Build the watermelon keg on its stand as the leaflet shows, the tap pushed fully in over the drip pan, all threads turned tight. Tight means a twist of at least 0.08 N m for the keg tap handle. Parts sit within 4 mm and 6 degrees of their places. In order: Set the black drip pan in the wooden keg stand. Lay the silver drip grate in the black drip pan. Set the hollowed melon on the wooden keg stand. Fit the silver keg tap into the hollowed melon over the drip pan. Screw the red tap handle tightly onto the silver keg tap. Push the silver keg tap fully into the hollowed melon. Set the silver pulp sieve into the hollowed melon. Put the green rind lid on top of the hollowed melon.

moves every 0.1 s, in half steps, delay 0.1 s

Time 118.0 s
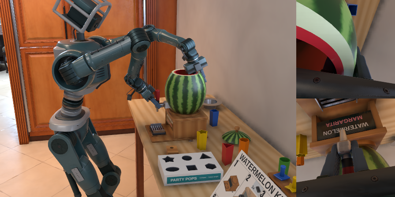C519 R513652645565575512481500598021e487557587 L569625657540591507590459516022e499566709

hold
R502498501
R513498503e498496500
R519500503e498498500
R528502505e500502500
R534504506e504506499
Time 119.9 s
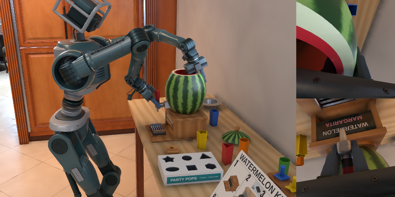C519 R514652646565575512481500598021e487557587 L569625657540591507590459516022e499566709

hold
R498498499
R500498498 L497502495
R504500499
R508500498
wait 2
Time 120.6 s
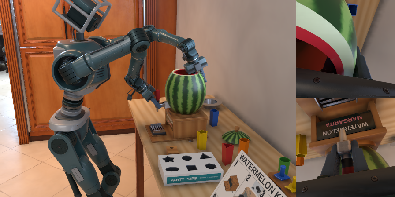C519 R514652645565575512481500598021e487557587 L569625657540591507590459516022e499566709

R508500498501500498525 L497502495500500506535
hold
hold
L500502502499498502500
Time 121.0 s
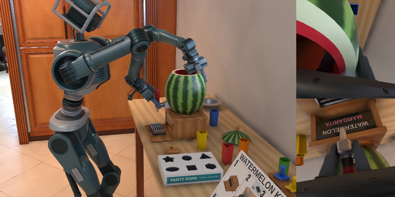C519 R515652645566574513481500598030e488557586 L569625656539592507591461515035e499566708

L500500502
hold
R498498499e495492505 L498494499
R484482496 L483462498
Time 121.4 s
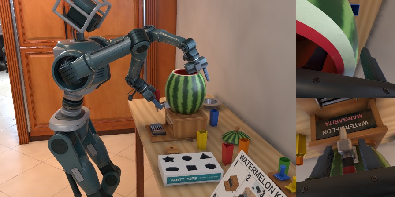C519 R515652645566574513481500598046e488557586 L569625656538592507591462517057e499567708

R468464494 L470424495
R454448491 L461400493
R451442483496496501500e471446482 L463402493
R467442457480478509500 L476402496
